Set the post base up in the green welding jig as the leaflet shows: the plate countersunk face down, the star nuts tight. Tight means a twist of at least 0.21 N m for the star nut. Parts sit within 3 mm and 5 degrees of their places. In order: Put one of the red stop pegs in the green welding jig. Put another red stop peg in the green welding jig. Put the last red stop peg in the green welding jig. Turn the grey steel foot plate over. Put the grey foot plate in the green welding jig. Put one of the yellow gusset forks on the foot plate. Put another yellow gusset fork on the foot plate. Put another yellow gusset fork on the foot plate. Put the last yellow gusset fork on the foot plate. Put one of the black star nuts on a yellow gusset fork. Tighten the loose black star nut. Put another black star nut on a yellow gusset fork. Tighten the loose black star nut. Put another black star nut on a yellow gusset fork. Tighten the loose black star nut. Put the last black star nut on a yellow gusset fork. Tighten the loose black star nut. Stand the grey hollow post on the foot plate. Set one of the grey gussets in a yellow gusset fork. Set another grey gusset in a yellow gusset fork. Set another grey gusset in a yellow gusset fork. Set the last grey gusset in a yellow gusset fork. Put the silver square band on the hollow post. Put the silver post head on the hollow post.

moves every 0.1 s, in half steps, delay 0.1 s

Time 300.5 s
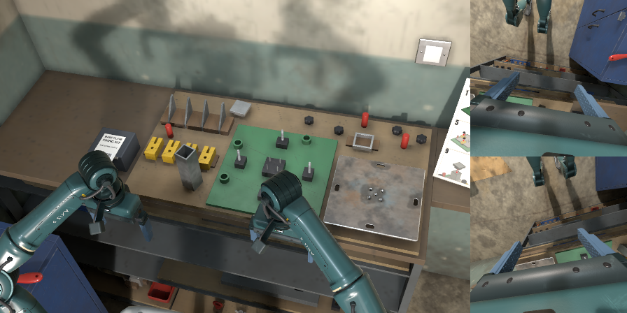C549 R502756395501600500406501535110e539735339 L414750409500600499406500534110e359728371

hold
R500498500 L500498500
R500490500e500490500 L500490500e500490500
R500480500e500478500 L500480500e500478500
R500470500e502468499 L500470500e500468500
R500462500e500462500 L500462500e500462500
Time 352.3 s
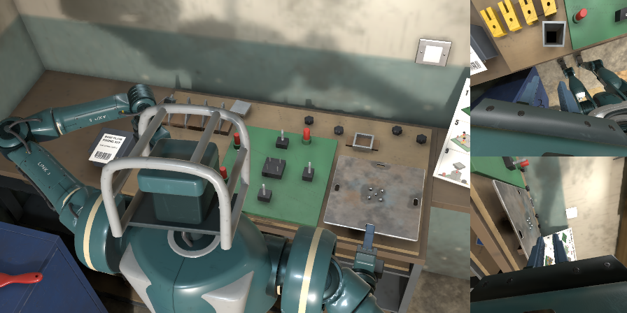C549 R558792429530500595501400500017e573757318 L423770478500600499567499426038e353715453

R502562506498502501500
R503574508
R504568519
R509554531
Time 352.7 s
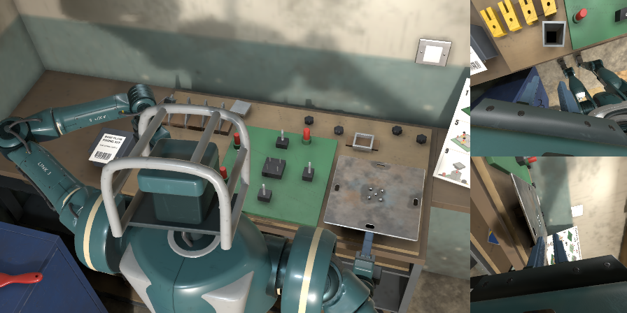C549 R558804430531500595501400500017e568767318 L423770478500600499567499426038e353715453

R512532539
R513512540
R513502540
R512500539
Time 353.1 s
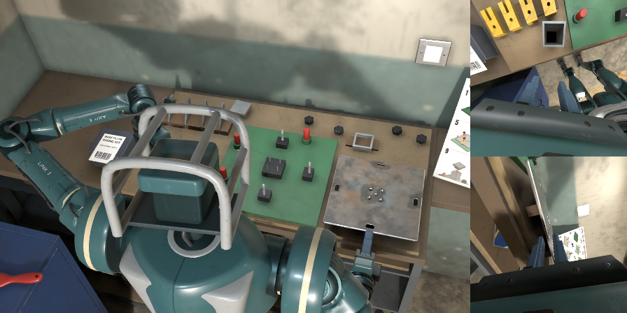C549 R560812438531500595501400500017e565776323 L423770478500600499567499426038e353715453

R512500539
R512500539
R512500539
R511500534
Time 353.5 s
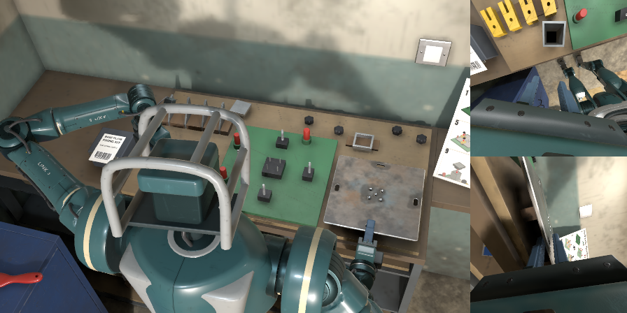C549 R563812446531501595501400500017e564781328 L423770478500600499567499426038e353715453

R507500520
hold
hold
R499500498500500500483
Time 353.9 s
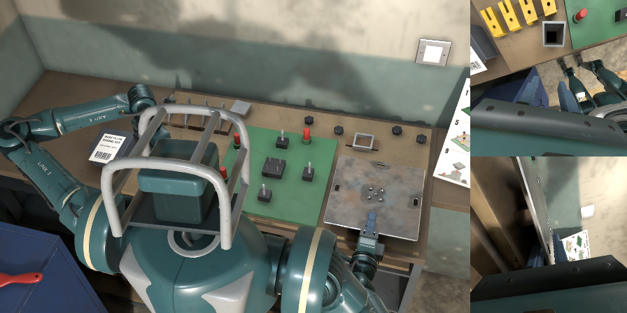C549 R564812451531501595501400500017e564783331 L423770478500600499567499426038e353715453

hold
hold
hold
R499496498
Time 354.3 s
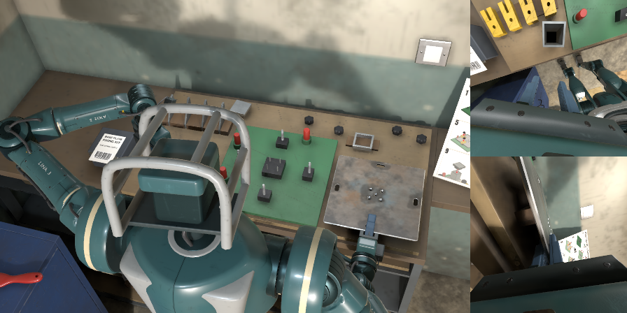C549 R564812451531500595501400500006e564784331 L423770479500600499567499426038e353715453

R496496488
R492496476
R489496466
R487494462
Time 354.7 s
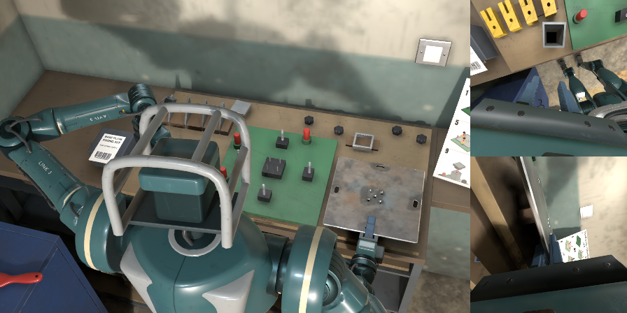C549 R564812448530500595500400500006e564782330 L423770479500600499567499426038e353715453

R489494466500500500500
R490494470
R493494480
hold
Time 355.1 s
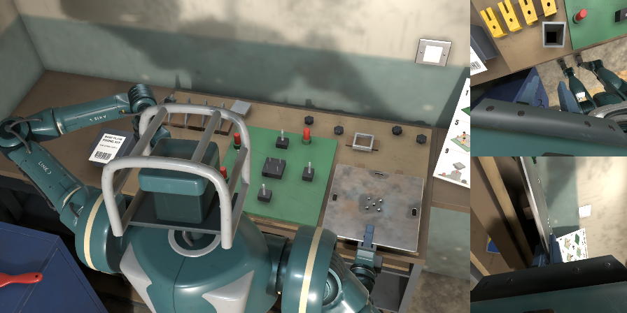C549 R562812442530500595500400500006e565779326 L423770479500600499567499426038e353715453

hold
hold
R499496498500500500515
R500498500500500500510
R504502512
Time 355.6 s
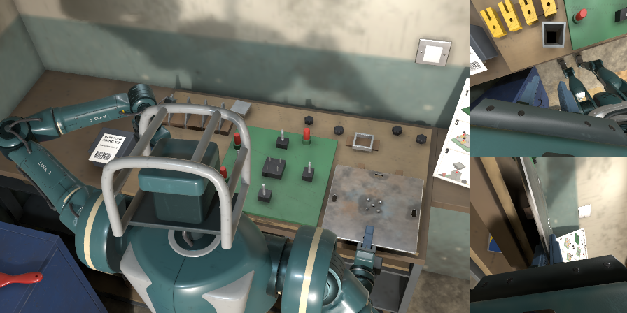C549 R561812442530500595500400499010e565778325 L423770479500600499567499426038e353715453

R511504527
R511502534
R510502533
R508502527
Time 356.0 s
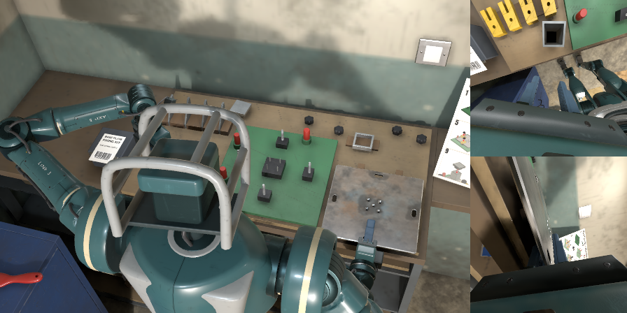C549 R563812446531500595500400500016e564781328 L423770478500600499567499426038e353715453

R506500521
hold
hold
R504500505500500500500
